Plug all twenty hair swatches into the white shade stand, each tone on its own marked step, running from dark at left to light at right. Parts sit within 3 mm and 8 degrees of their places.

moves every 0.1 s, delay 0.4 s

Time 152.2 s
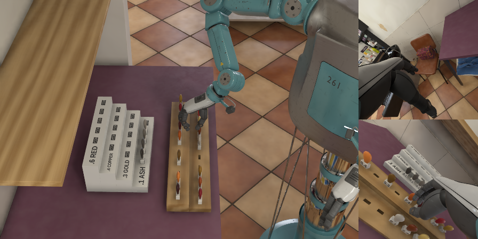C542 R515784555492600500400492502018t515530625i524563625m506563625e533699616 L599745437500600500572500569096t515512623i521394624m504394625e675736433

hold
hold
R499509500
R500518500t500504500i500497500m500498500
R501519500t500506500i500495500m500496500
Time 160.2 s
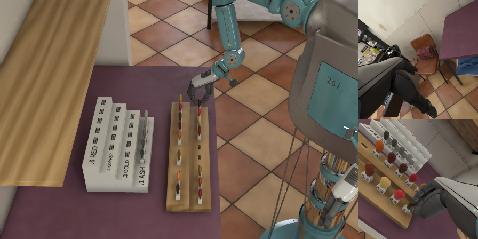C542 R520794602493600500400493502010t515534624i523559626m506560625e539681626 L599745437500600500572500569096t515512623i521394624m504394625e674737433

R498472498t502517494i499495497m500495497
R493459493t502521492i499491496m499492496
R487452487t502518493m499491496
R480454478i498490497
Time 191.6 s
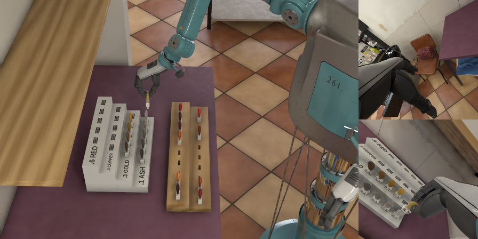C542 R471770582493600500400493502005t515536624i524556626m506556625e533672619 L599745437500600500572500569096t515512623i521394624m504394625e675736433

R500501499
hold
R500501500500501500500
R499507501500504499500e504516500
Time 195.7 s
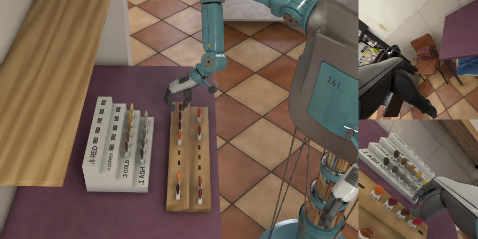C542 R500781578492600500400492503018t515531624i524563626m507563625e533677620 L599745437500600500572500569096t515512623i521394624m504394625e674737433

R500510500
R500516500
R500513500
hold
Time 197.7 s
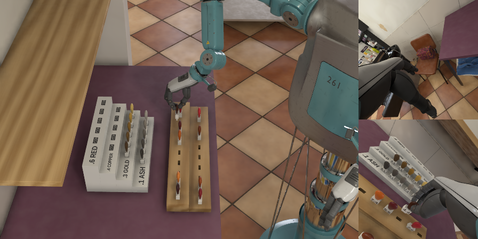C542 R498776575492600501400492503005t515537624i524556625m506557625e534675620 L599745437500600500572500569096t515512623i521394624m504394625e675736433

R454491468
R455497467
R454499463
R455503464500499501500
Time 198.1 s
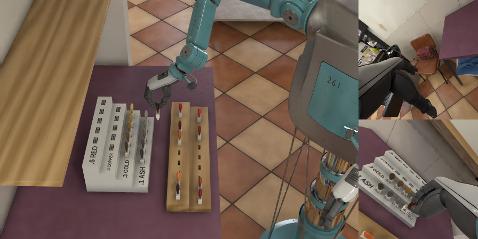C542 R483766564493600501400493503005t515536624i524556625m506557625e534681621 L599745437500600500572500569096t515512623i521394624m504394625e675737433

R456506466
R461508471
R469509477
R480509486
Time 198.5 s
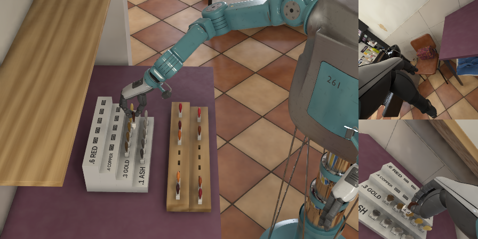C542 R461764548493600500400493503005t515536624i524556625m506557625e534711609 L599745437500600500572500569096t515512623i521394624m504394625e675736433

R490505494
hold
hold
hold
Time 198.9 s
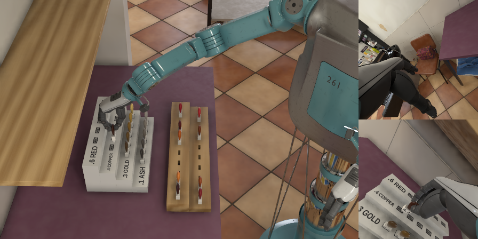C542 R446767536493600499400493502005t515536624i524556625m506557625e528718588 L599745437500600500572500569096t515512623i521394624m504394625e675736433

hold
R499507500501502500500
R499512500501504499500
R499513500
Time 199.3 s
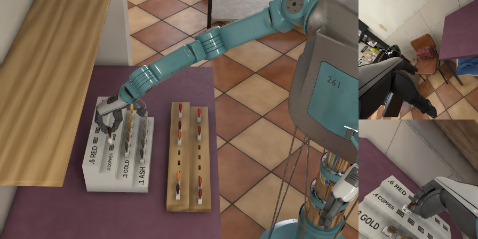C542 R445768536492600500400492502005t515536624i524556625m506557625e528719585 L599745437500600500572500569096t515512623i521394624m504394625e675736433

R500511500
R500510500500501500500
R500508500
R500505500
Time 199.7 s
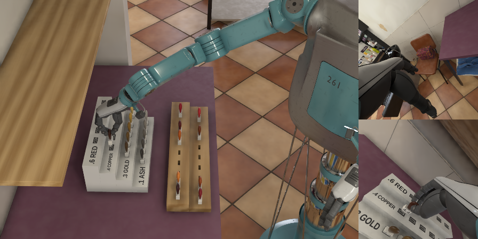C542 R445770536493600501400493505005t515536624i524556625m506557625e528720583 L599745437500600500572500569096t515512623i521394624m504394625e675736433

hold
hold
hold
R501506501500499500500t502519493i498489496m500491496
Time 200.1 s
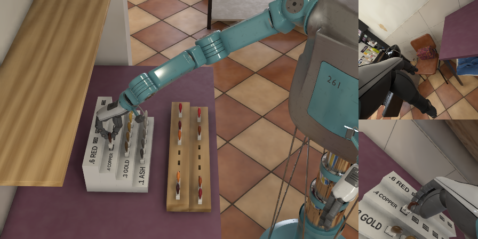C542 R445774536493600501400493506005t515536624i524556625m506557625e528721581 L599745437500600500572500569096t515512623i521394624m504394625e675736433

R502510501500499501500t502520493
R502513501
R502515501
R502513502500500499500
R502510502
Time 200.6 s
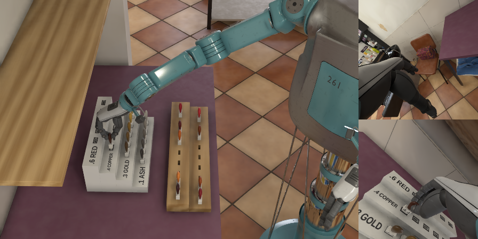C542 R445775536492600501400492506005t515536624i524556625m507557625e528721581 L600745437500600500572500569096t515512623i521394624m504394625e675736433

hold
hold
R501507501t501510497i498494498m499495498
R500504501t500501500i500499500m500499500
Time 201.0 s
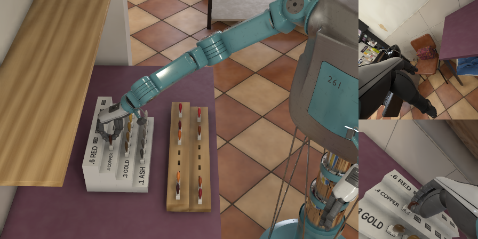C542 R445776536491600500401491506005t515537624i524556625m507557625e529722582 L600745437500600500572500569096t515512623i521394624m504394625e675736433

R499503500t500499500i500501500m500501500
R499500500t500499500i500502500m500502500
R501490500t500499500i500502500m500502500
R503478502t500498500i500503500m500503500
R515474507t500496500i500504500m500504500e500492525
R528478512i500505500e505492538
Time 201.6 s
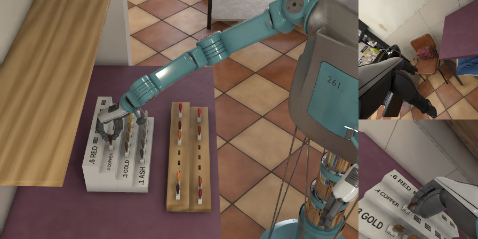C542 R445776536492600500400492506007t515535624i525557626m507558625e529722581 L600745437500600500572500569096t515512623i521394624m504394625e675736433

R541488517500499499500
R549496520m499501500
R552504521i499501500
R552510521i499500500
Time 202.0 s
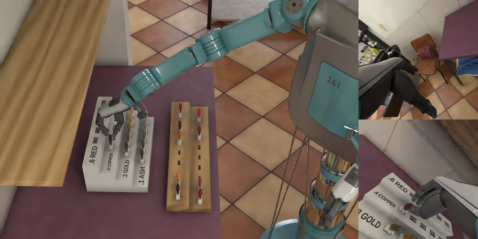C542 R446771536492600500400492506011t515534624i525559626m507560625e529720586 L599745437500600500572500569096t515512623i521394624m504394625e675736433

R552514521500499499500
R551515521e512476533
R551517521e509474527
R550519521
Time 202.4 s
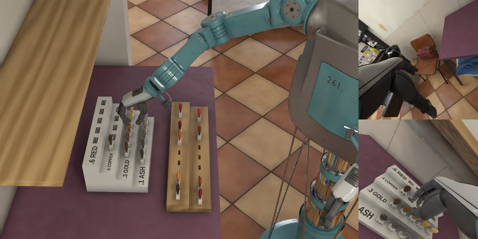C542 R463766543492600500400492505018t515531624i525563626m507563625e534716605 L599745437500600500572500569096t515512623i521394624m504394625e674737433

R550520520500499499500
R549520520
R547521519
R543521518
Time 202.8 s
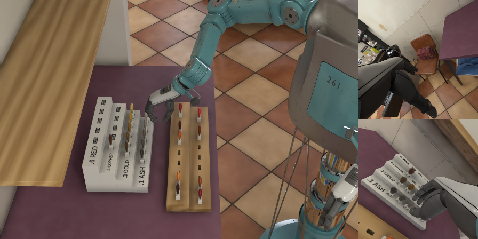C542 R488773553492600500400492504018t515531624i524563626m506563625e540707619 L599745437500600500572500569096t515512623i521394624m504394625e674737433

R535518514
R525514511
R513508506
R505504502501499500500
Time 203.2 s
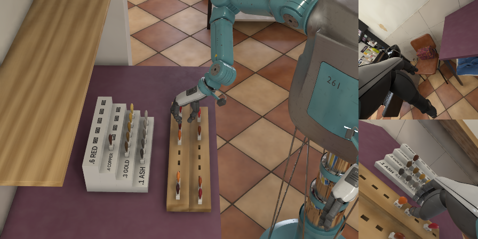C542 R508781561492600500400492503018t515531624i524563626m506563625e543701626 L599745437500600500572500569096t515512623i521394624m504394625e674737433

hold
hold
R499509500
R499517500
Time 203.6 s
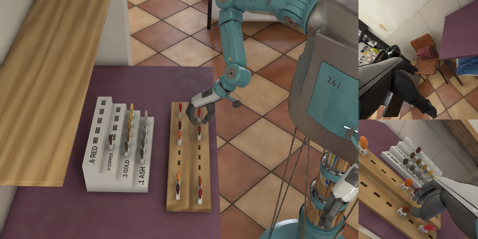C542 R519787566493600500400493503018t515531624i524563626m506563625e547703628 L599745437500600500572500569096t515512623i521394624m504394625e674737433

R500514499e514517502
Re519515505
Re524515507
Re527517507
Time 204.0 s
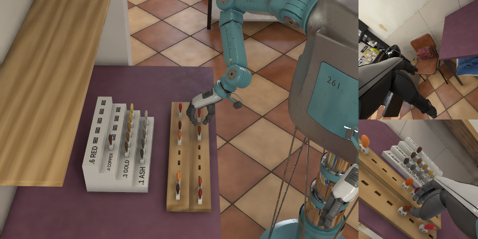C542 R520789566493600501400493502018t515531624i524563626m506563625e548705628 L599745437500600500572500569096t515512623i521394624m504394625e674737433

Re529518505
R500502501t501504500i500495500m500496500e527517503
R500506501t501505500e518513500
R500508500i500494500m500495500
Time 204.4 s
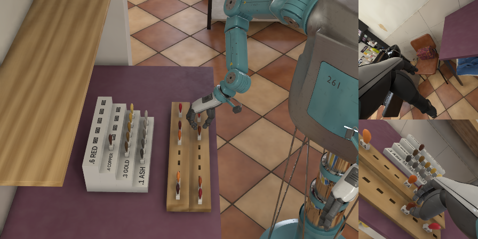C542 R520792566493600500400493502018t515531624i524563626m506563625e556712630 L599745437500600500572500569096t515512623i521394624m504394625e675736433

R500505499t500504500i500494500m500495500
Rt500504500i500494500m500495500
Rt500500499i500498499m501500500
R500496500t501507498i499496498m500498499
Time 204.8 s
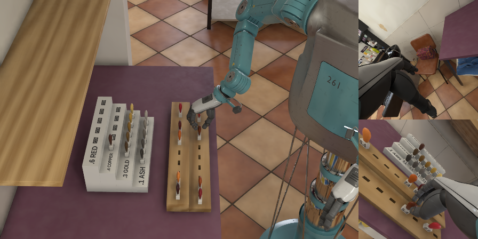C542 R520793566493600501400493502012t515533624i524560626m506561625e566719631 L599745437500600500572500569096t515512623i521394624m504394625e675736433

R498484500t502515495i498494497m500495497
R493470498t502521492i498491496m499492495
R485460496t502519493m499492496e479477504
R476456493t502519493i498490496m499491496e473475500
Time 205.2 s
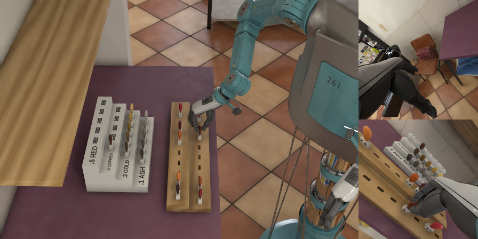C542 R520794566492600500400492502007t515534625i524556626m506557626e567720630 L599745437500600500572500569096t515512623i521394624m504394625e675736433

R467457489e470477496
R461461486e469481491
R456467486e469483488
R452472485e471489484
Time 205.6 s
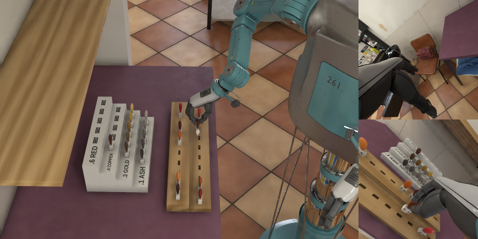C542 R517783565492600500400492502005t515537624i524556625m506557625e562713632 L599745437500600500572500569096t515512623i521394624m504394625e675737433

R449478485e474495481
R447483485
R445488486
R445494486
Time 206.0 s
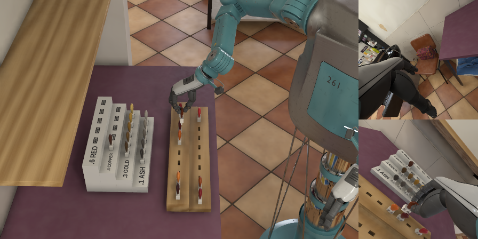C542 R501767560493600500400493502005t515537624i524556625m506557625e549705629 L599745437500600500572500569096t515512623i521394624m504394625e675737433

R445501486499500501500
R445507487
R448513489
R454517491
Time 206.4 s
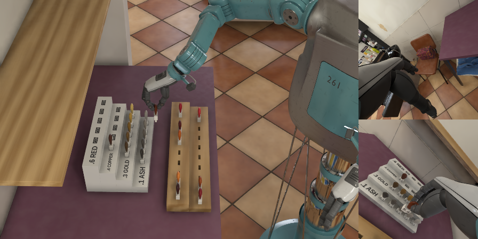C542 R482760555493600501400493502005t515537624i524556625m506557625e539705619 L599745437500600500572500569096t515512623i521394624m504394625e675736433

R465518494
R476514497
R489508499
hold
